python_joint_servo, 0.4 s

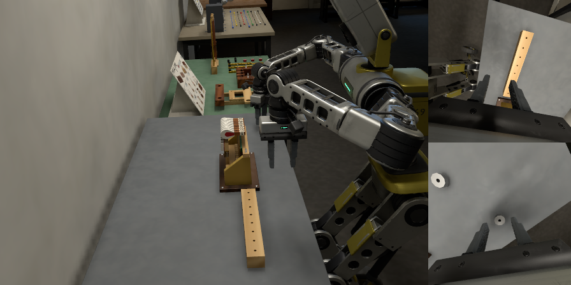R joints 94 83 -106 110 -94 79 -126, 365 -401 824, 0 0 -100, -44 -90 0, 48. L joints 127 74 -106 123 -71 101 -37, 330 300 1000, 0 0 -100, 100 6 0, 42. Torso joints 339. Base. Camera 404 1253 1522, 9 -90 -43, -100 -7 -6
right.servo_j([1.636, 1.443, -1.845, 1.924, -1.634, 1.375, -2.204])
right.gripper.move(0.048)
left.servo_j([2.213, 1.292, -1.847, 2.155, -1.240, 1.761, -0.641])
left.gripper.move(0.042)
torso.move(0.339)
base.move(0.000, 0.000, 0.000)

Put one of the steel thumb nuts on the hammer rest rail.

right.servo_j([1.615, 1.436, -1.853, 1.916, -1.645, 1.349, -2.202])
left.servo_j([2.211, 1.287, -1.848, 2.153, -1.241, 1.762, -0.638])
